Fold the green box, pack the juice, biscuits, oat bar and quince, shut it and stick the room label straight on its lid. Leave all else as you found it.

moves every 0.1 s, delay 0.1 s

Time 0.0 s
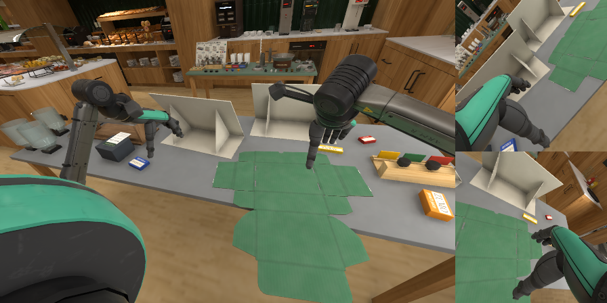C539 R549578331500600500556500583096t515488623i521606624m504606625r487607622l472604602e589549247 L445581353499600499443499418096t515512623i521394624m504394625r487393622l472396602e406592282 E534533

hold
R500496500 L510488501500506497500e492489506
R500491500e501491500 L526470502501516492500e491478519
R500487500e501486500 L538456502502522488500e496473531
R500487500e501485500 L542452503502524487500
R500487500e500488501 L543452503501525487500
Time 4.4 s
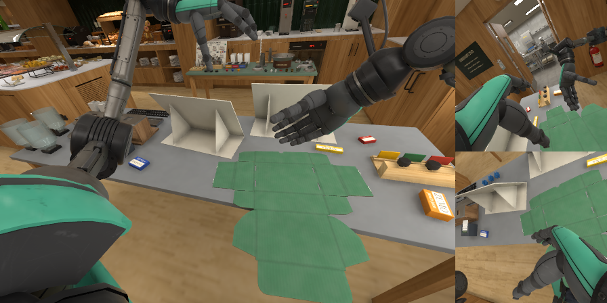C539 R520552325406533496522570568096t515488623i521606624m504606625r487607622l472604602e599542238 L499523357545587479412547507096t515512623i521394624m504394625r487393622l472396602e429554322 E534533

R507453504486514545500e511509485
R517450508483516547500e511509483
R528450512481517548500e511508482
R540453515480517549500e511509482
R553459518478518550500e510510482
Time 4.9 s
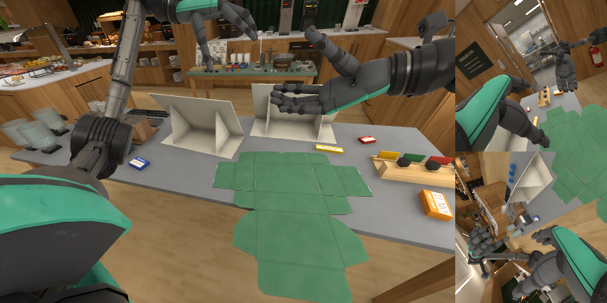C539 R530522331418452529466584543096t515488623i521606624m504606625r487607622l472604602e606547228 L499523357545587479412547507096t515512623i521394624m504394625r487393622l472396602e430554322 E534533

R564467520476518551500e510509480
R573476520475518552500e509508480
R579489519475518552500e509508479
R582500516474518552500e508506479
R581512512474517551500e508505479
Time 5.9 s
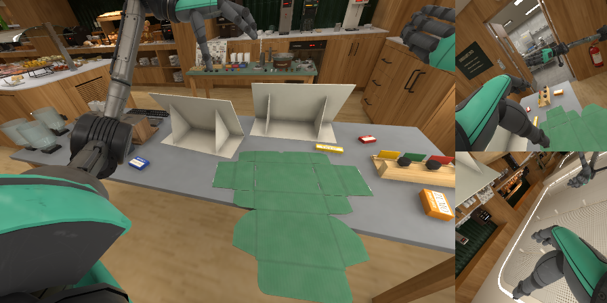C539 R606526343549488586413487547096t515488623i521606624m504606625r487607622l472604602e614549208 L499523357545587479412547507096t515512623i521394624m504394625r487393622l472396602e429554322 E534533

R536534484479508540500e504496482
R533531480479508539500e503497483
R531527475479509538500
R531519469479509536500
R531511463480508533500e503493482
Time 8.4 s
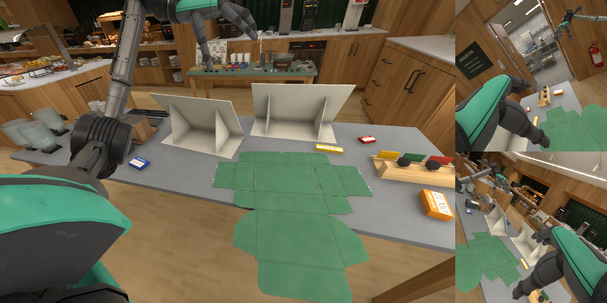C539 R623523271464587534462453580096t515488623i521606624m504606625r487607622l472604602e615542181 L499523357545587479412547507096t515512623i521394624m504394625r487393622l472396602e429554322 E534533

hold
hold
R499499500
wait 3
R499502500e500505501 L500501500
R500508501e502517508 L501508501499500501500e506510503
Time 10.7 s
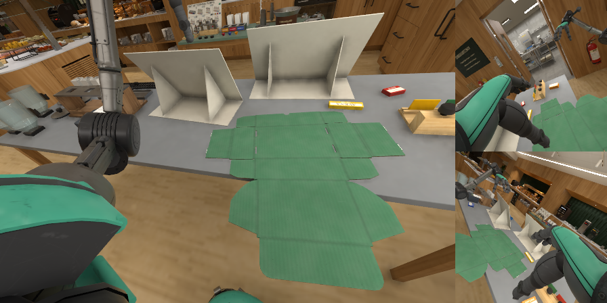C545 R614516261464587534461453579096t515488623i521606624m504606625r487607622l472604602e613552188 L489516345545587479412547506096t515512623i521394624m504394625r487393622l472396602e429555317 E534533

hold
Li499500500m500505500r500501500
Li497500500m500529496r500518501l500505503
Li496500500m501553477r501548490l503533506
Li495500500m502552460r502562461l507560489
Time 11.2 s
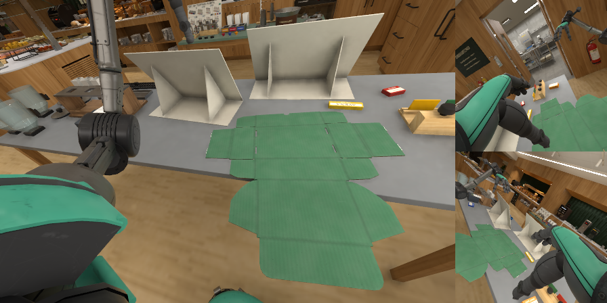C545 R614516261464587534461453579096t515488623i521606624m504606625r487607622l472604602e613552188 L489516345545587479412547506087t515512623i518394624m504426619r488416622l473406607e429555317 E534533

Lm502531456r502543450l507557460
Lm501510472r501517459l502529455
Lm500501489r501503484l500505470
Lm500500497r500500496l500498489
Lr500500498
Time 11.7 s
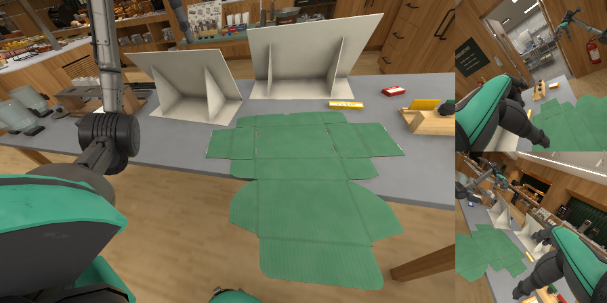C545 R614516261464587534461453579096t515488623i521606624m504606625r487607622l472604602e612552188 L489516345545587479412547506072t515512623i515395624m506456575r490460570l478461561e429555317 E534533

Lr500499496l501500498
Lr500500498
Lr500500498
Rm500499500
Ri498500500m500488501r500493501l500499501
Ri496500500m500457488r500467498l502482507
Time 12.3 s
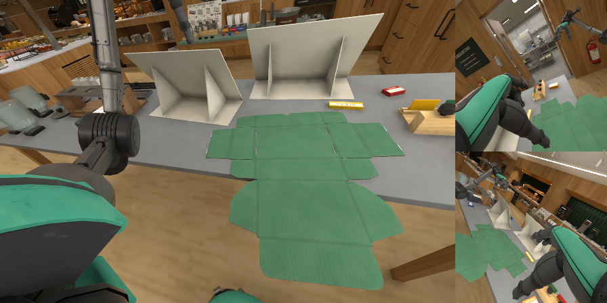C545 R614516261464587534461453579096t515488623i521606624m504603626r488605622l472604602e612552188 L489516345545587479412547506072t515512623i515395624m506456575r490460566l479461559e429555317 E534533

Ri495500500m501442464r502439474l505451500
Rm502457455r502446453l507438474
Ri498500500m502481466r504470452l505457454
Rr502493473l503486462
Rm500498493r500499492l501500481
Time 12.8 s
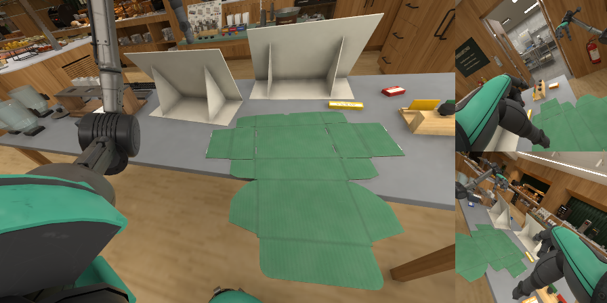C545 R614516261464587534461453579071t515488623i516605624m506544580r490540574l478538572e612552188 L489516345545587479412547506072t515512623i515395624m506456575r490460566l479461559e429555317 E534533

Rm500500495r500500495l501501493
Rm500500497r500501496
Rr500500498l500500498
Rr500500499
Rr500500499 E499500
E486506
E458517
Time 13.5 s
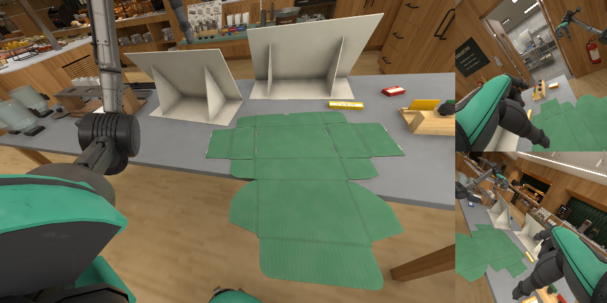C545 R614516261464587534461453579072t515488623i515606624m506544574r490540566l479539560e613552188 L489516345545587479412547506072t515512623i515395624m506456575r490460566l479461559e429555317 E534533

E424532
E397543
E389547
E401541
E432528
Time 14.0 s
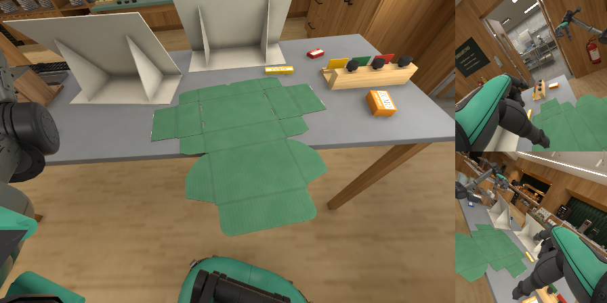C557 R595512300454587519436453561072t515488623i515606624m506544574r490540566l479539560e619547231 L448512335550587496415547475072t515512623i515395624m506456575r490460566l479461559e402551288 E514541

hold
hold
hold
hold
hold
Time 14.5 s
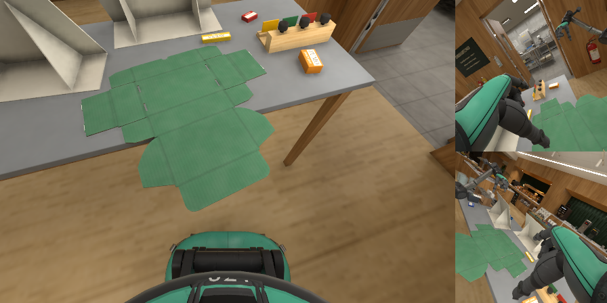C563 R575510321451587508424453545072t515488623i515606624m506544574r490540566l479539560e614545259 L425510322549587507423547457072t515512623i515395624m506456575r490460566l479461559e390548266 E500547

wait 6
B500500501
B503498508
B509494522
B516490538
B523486552
B528484562
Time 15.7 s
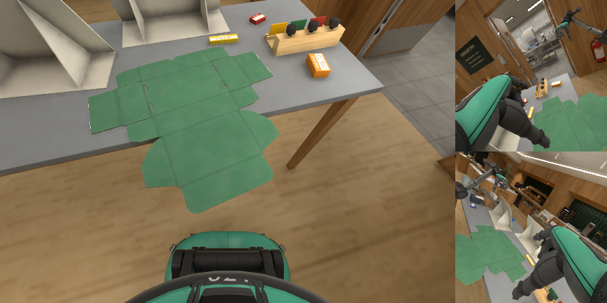C563 R575509321451587509424453545072t515488623i515606624m506544574r490540566l479539560e614545263 L425510322549587508423547457072t515512623i515395624m506456575r490460566l479461559e389549265 E500547

B531482571
B532482575
B532481575
B530483570
B527484563
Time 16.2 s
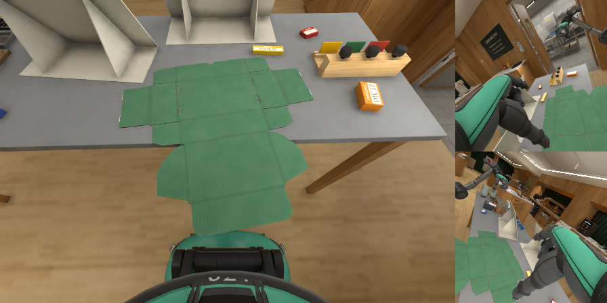C563 R575510321451587508424453545072t515488623i515606624m506544574r490540566l479539560e613545263 L425510322549587507423547457072t515512623i515395624m506456575r490460566l479461559e389548264 E500547

B522487552
B516490538
B509495521
R500498497501500500500
hold
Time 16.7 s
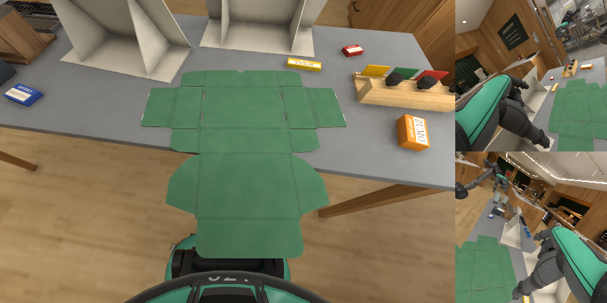C563 R575510321451587508424453545072t515488623i515606624m506544574r490540566l479539560e614545258 L425510322549587507423547456072t515512623i515395624m506456575r490460566l479461559e389548265 E500547

hold
R500500500
hold
hold
hold
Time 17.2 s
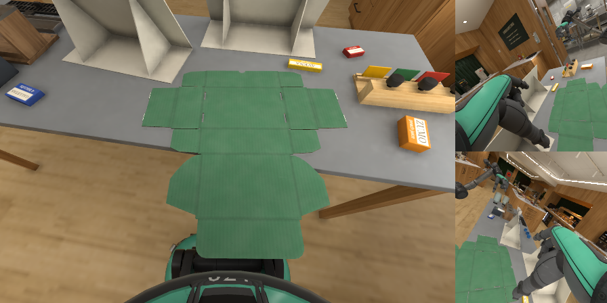C563 R575510321451587509424453545072t515488623i515606624m506544574r490540566l479539560e614545259 L425510322549587507423547457072t515512623i515395624m506456575r490460566l479461559e390548266 E500547

hold
hold
hold
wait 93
R487520499502497496500t500502501i500498501 L520519509495493504500t500498501i500508502e493505490
R474540499503494492500t500507502i500493502 L540538517490486509500t500493502i500513502e493510487
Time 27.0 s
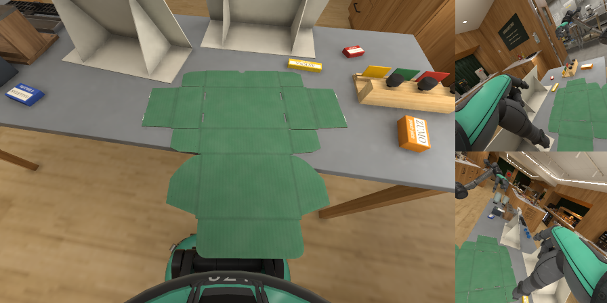C563 R575510321452587509424453544072t515488623i515606624m506544574r490540566l479539560e614546258 L425510323549587507424547456072t515512623i515395624m506456575r490460566l479461559e389549265 E500547

R467552500504493490500t500507502i500493502 L552550522488483511500t500488501i500516497e499513493
R468550500504493490500t500513503i500489503m500500499r500500499l500500499 L552549522489483511500t500487501i500512494
R468551499504493490500t500501500i500503499m500500499r500501500l501500500 L553550522488483511500i500508491
R467550498504493490500t500500499i500503498m499500500l500500501 L552549522488483510500i500504493
R467550498504493490500t500498498i500503498m500500501l500500501 L552548522489483510500t500498497i500502494
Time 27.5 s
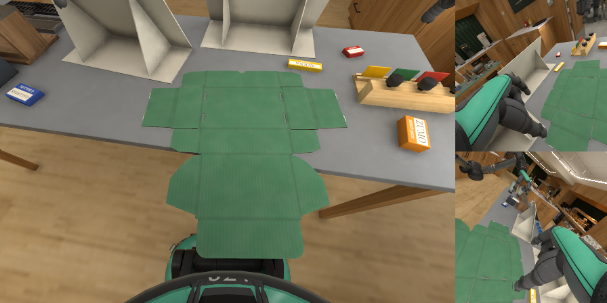C563 R559536321467594510412465531057t515498626i515596627m506544574r490540566l479539559e612558254 L450535333529596499434519427045t515497625i515416618m506456575r490460566l479461559e392554266 E500547

R468550499504493491500t500502499i500498499 L552549523489483511500t500494492i500501497
R468550499504493491500t500510501i500489501m501500499r500500499l500500499 L552549523489483511500t500492491i500501499
R467551499504493490500t501526500i501474500m500500497r500500497l500500497 L552550523489482511500t501490499i501508498m500500498r500500499l500500499
R467550498504493490500t500499500i500502500m499500500r500499500l501500500 L552550523489482511500t500504503i499500500m500500499r501500500l501500500
R467550498505492490500m500500501l500500501 L552549523489482512500t500502497i500498500r501500500
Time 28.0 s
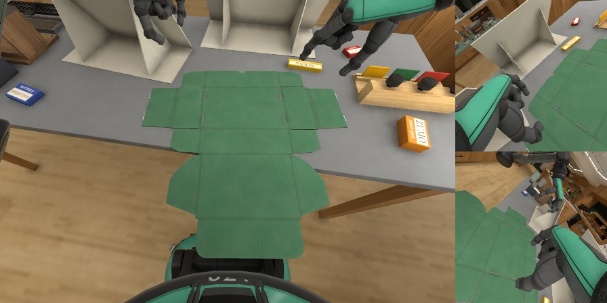C563 R544560321481597513404478519041t515508625i516584626m506544573r490541565l479539559e609566253 L472558343515598486455494411035t516488618i515420613m506456574r490460566l479461559e405555277 E500547

R468550498505493490500i499515499 L552550523489483512500t499498496i500500501r500500499
R468550499504493491500 L551549522489483511500t500488497i501510498m500500498r499500497l500499498
R470547498504493491500 L548547521490483511500t499500495i500499500m500500501r499500500l499500500
R472544498504494492500 L544543521491484510500t500499499i500501500m500501500r500499500
R480531498503496494500 L532531515494489507500t499506496i499493501m500500501r500500502
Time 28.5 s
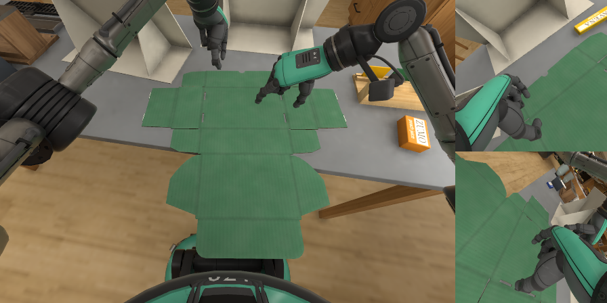C563 R528586320496598518400495505055t515499625i515595625m506544574r490540566l478539560e603573255 L498582354502595468487468406028t515483616i516425613m506456573r490460564l479461558e435554289 E500547

R490514499 L516514506498494504500t500503498l501500501
Li500496500
hold
R500500500 L500500500
R500506500
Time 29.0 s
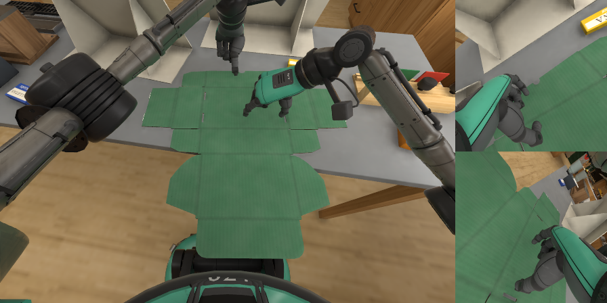C563 R523594320500598521400500501055t515499625i515595625m506544574r490540566l478539560e600576256 L506590357499593463499463407037t515489612i515418613m506456574r490460566l479461560e450550290 E500547

R498515499501500500500
R498518498
R499515498
R500510499
hold
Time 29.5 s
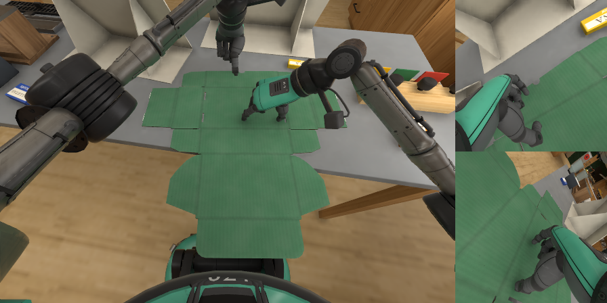C563 R523599320500598522400500502056t514498624i514594625m506544574r490540566l478539560e600577254 L506590358500593463499463407037t515489612i515418613m506456574r490460566l479461560e450551290 E500547

hold
Rt502502500i502501500
hold
R501508501 L500500501
R501506501
R498504499t503503501i503501501
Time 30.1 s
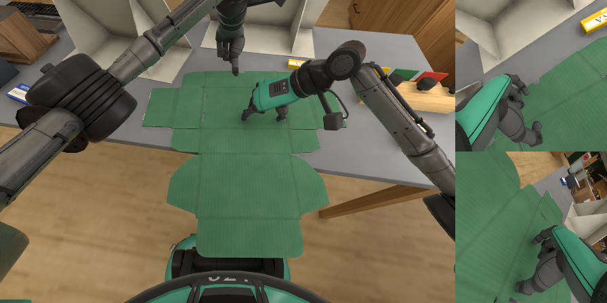C563 R522599320500597522400500502056t514497624i514594625m506544574r490540566l478539560e600577254 L506590358499593463499463407037t515489612i515418613m506456574r490460566l479461560e449551290 E500547

R494504495499499500500
R489504491
R486504487
R484503485t502505501i501501500
R484503485t501508501i500496500m500500499r500501499l500500499
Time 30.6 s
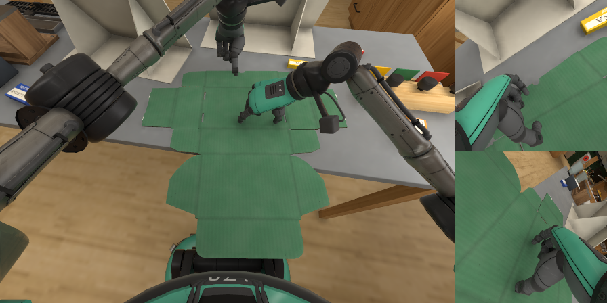C563 R518598316500598522400499501057t514497624i515595626m506544574r490540566l478539560e599578254 L506590358499593463499463407037t515489612i515418613m506456574r490460566l479461560e449550290 E500547

R486503487t501513501i500491501m500500497r500500497l501500497
R488503489t502514501i501489501
R492503492t502509501i502493501m500500497r500500497l501501497
R496503495t503502500i502499500m500500497r500500497l501500498
Rt502498500i501503500m500500497r500500497l500500498
